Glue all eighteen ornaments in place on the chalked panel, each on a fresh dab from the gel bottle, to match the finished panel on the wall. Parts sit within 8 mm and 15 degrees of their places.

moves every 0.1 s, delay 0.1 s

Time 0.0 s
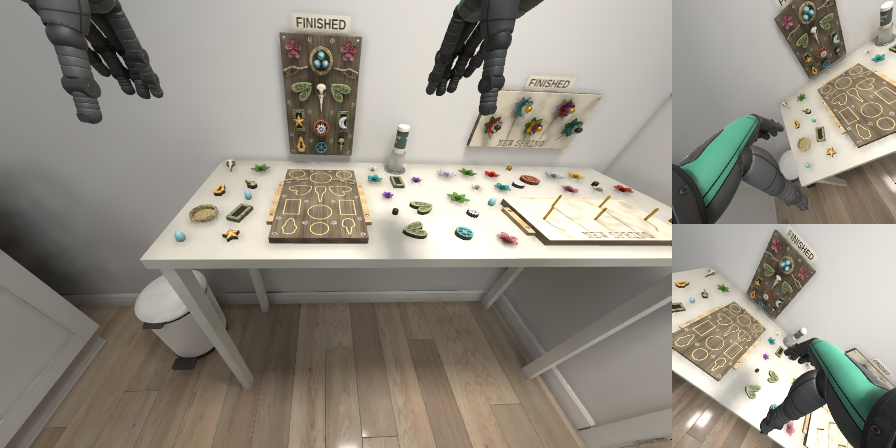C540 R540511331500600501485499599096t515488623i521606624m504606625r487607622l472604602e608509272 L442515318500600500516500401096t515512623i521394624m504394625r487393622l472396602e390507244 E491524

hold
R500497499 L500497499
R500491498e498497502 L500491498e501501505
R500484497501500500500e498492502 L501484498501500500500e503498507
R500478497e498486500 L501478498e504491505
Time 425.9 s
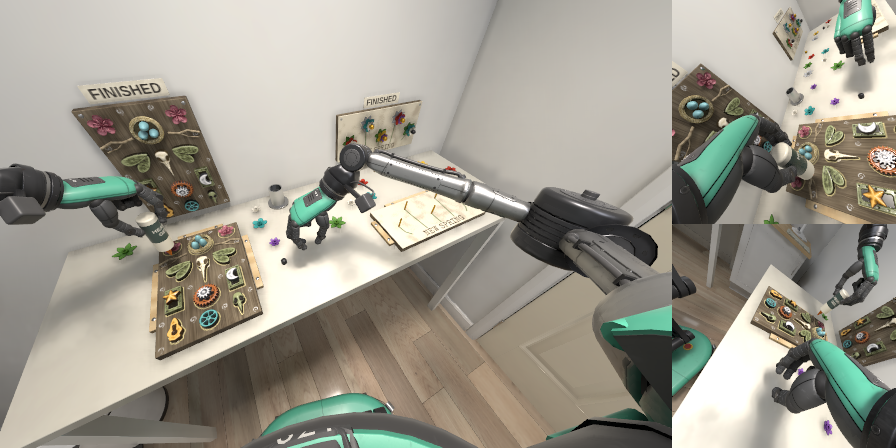C547 R487603334500600500404500472019t515530625i524564625m506564625r490540566l478539559e582558304 L405584327505599510454511412028t515475624i524432626m506432625r490457555l478458551e375547220 E488542

hold
Rm500501500 L499499500
R500496500t500494500i500506500m500506500 L503497504500499500500
R500491501t500489500i500511500m500512500 L509495510500498500500
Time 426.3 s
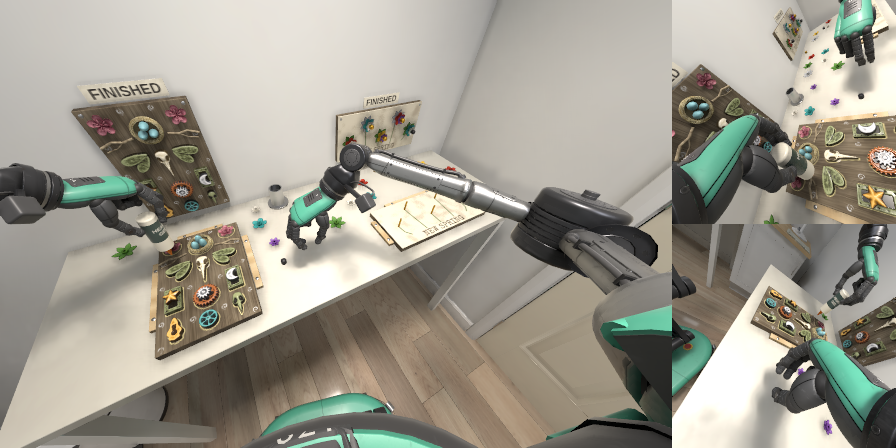C547 R487603334500600500404500472020t515529625i524564625m506564625r490540566l478539559e583558304 L405584328505599510454511412028t515475624i524432626m506432625r490457555l478458551e376547220 E488542

R500485502t500488500i500512500m500511500 L516492520501496500500
R499482503i500507500 L522490529502494500500
R498485504 L527492535501493499500
R498491504 L529494539501492499500
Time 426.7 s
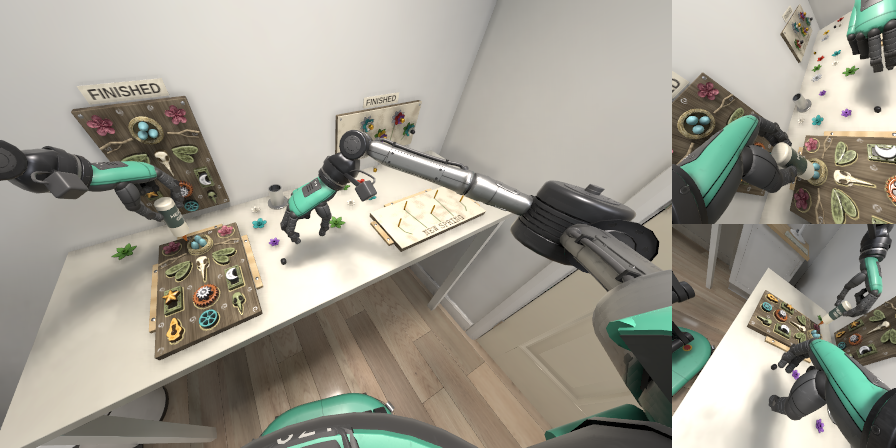C547 R487597335500600500404500472044t515517625i524576625m506576625r490540566l478539559e582556305 L413581338505599512460513409028t515475624i524432626m506432625r490457555l478458551e378551229 E488542

L530496540502492500500
L530498539503492500500
R500500500 L530498539503492500500
L530499539502492500500
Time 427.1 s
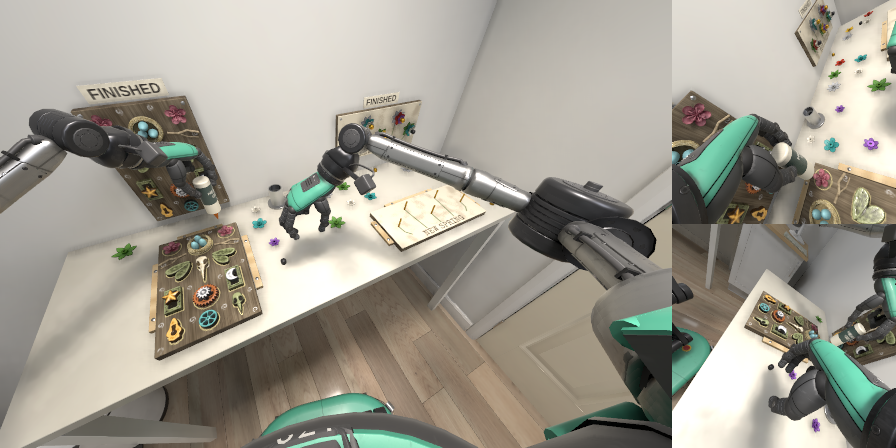C547 R486595336500600500404500472045t515517625i524576625m506576625r490540566l478539559e581555305 L425580355505599514472515405028t515475624i524432626m506432625r490457555l478458551e386557247 E488542

L531500540502492500500
L530500540502492500500
L530499539503492500500e532495534
R500499499 L530499539503492500500e534492532
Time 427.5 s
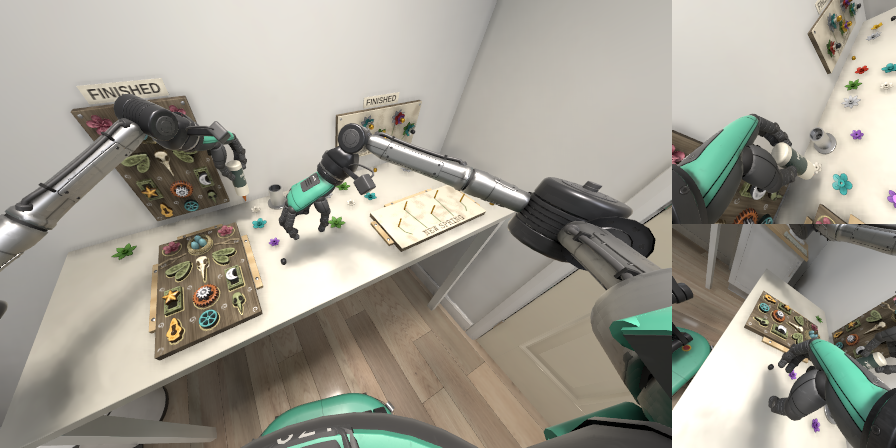C547 R486595336500600500404500472045t515517625i524576625m506576625r490540566l478539559e581555305 L440580375503599517485517403028t515475624i524432626m506432625r490457555l478458551e402557268 E488542

L528499537503492500500
L525500533502493500500
L518500524502495500500
L510499515502497500500
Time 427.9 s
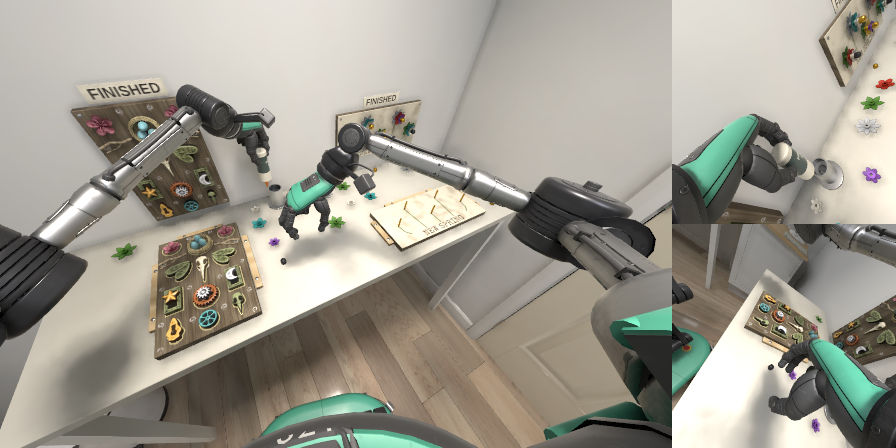C547 R486595336500600500404500472045t515517625i524576625m506576625r490540566l478539559e581555305 L450579388502598519494519402028t515475624i524432626m506432625r490457555l478458551e414554277 E488542

L504499506
L501499501
Lt500491498i500504499
hold
